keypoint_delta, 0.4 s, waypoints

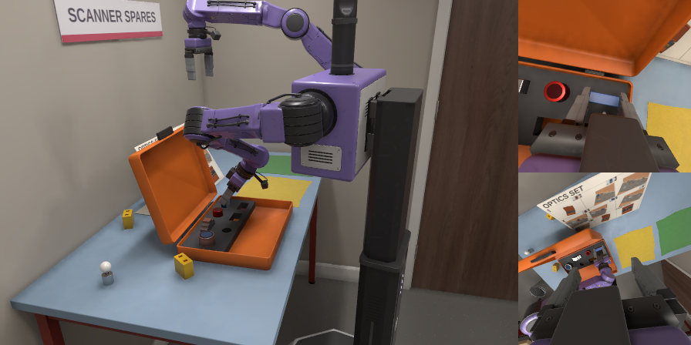R -210 158 1379, 0 100 0, 47 0 88, 94. L -138 593 1278, -56 82 14, 25 0 97, 51. Base. Camera 1453, -1 36 93, 100 2 0

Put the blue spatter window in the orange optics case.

R500500500 L500504500497500491502500510 B500500500
